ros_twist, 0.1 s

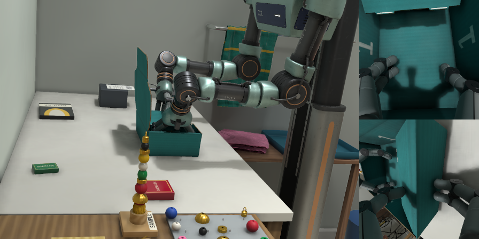R 421 -78 846, 8 64 -76, 5 -77 -64, 45, tips 0 -31 129, 12 31 130, -12 31 130. L 427 66 822, 0 -52 -86, -99 11 -7, 75, tips 0 47 146, 12 -46 146, -12 -45 147. Base. Camera 759 1385 1270, -25 -93 -27, -97 23 11

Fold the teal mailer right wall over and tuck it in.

right_twist: {linear: {x: -0.002, y: -0.013, z: -0.032}, angular: {x: -0.26, y: 0.03, z: -0.09}}
right_gripper: {position: 0.038}
right_thumb: {thumb_x: 0.000, thumb_y: 0.000, thumb_z: 0.000}
right_index: {index_x: 0.000, index_y: 0.000, index_z: 0.000}
right_middle: {middle_x: 0.000, middle_y: 0.000, middle_z: 0.000}
left_twist: {linear: {x: 0.000, y: 0.000, z: 0.000}, angular: {x: 0.00, y: 0.00, z: 0.00}}
left_gripper: {position: 0.060}
left_thumb: {thumb_x: 0.000, thumb_y: 0.000, thumb_z: 0.000}
left_index: {index_x: 0.000, index_y: 0.000, index_z: 0.000}
left_middle: {middle_x: 0.000, middle_y: -0.011, middle_z: 0.008}
cmd_vel: {linear: {x: 0.000, y: 0.000}, angular: {z: 0.00}}
